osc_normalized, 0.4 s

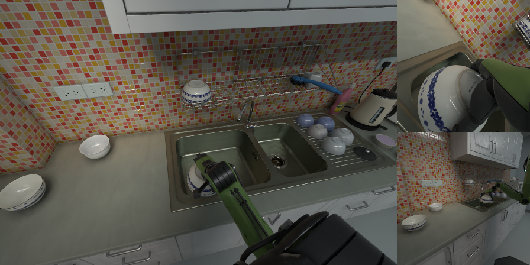R 433 -243 115, 7 -20 -98, 100 -5 8, 96, tips 15 -20 118, 21 123 112, 4 123 115, -13 117 114. Base. Head -29 43. Camera 123 -40 702, 64 -35 -68, -48 -88 0

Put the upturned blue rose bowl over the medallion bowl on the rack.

[0.316, -0.110, 0.411, -0.054, -0.201, -0.045, -1.00, 0.003, -0.007, -0.005, 0.001, 0.005, -0.008, 0.000, 0.000, 0.000, -0.002, -0.004, 0.007, 0.000, 0.000, 0.000, 0.000, 0.000]
